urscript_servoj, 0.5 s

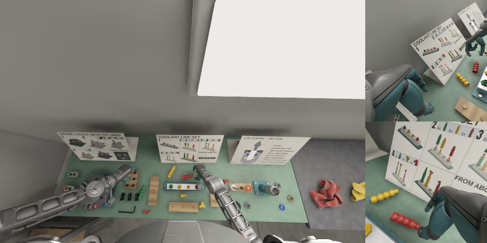R joints -37 12 -21 100 11 -33 15, 185 -86 887, -25 31 -92, 97 15 -21, 25, tips 15 19 124, 16 74 125, 6 44 74, -10 40 66. L joints -37 86 -38 123 -52 -15 114, 188 293 1025, -10 -18 -98, -88 47 1, 18, tips 15 -24 124, 15 -70 125, 6 -44 74, -10 -40 66. Torso joints 678. Base. Head 0 69. Camera 216 0 1817, 36 0 -93, 0 -100 0
servoj([-0.6461, 0.2088, -0.3651, 1.7421, 0.1893, -0.5705, 0.2640]) # right
rq_move(190) # right
set_thumb([0.015, 0.019, 0.124]) # right
set_index([0.016, 0.074, 0.125]) # right
set_middle([0.006, 0.044, 0.074]) # right
set_ring([-0.010, 0.040, 0.066]) # right
servoj([-0.6454, 1.4957, -0.6611, 2.1513, -0.9131, -0.2606, 1.9973]) # left
rq_move(207) # left
set_thumb([0.015, -0.024, 0.124]) # left
set_index([0.015, -0.070, 0.125]) # left
set_middle([0.006, -0.044, 0.074]) # left
set_ring([-0.010, -0.040, 0.066]) # left
set_torso([0.678])
set_base([0.000, 0.000, 0.0000])
set_head([-0.0011, 1.1986])

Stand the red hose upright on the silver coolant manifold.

servoj([-0.6217, 0.1900, -0.4075, 1.6873, 0.1280, -0.5408, 0.3216]) # right
rq_move(191) # right
set_thumb([0.014, 0.019, 0.124]) # right
set_index([0.015, 0.074, 0.125]) # right
set_ring([-0.010, 0.040, 0.067]) # right
servoj([-0.6450, 1.4952, -0.6612, 2.1504, -0.9130, -0.2603, 1.9972]) # left
set_thumb([0.015, -0.024, 0.125]) # left
set_base([0.000, 0.000, -0.0005])
set_head([-0.0036, 1.1969])
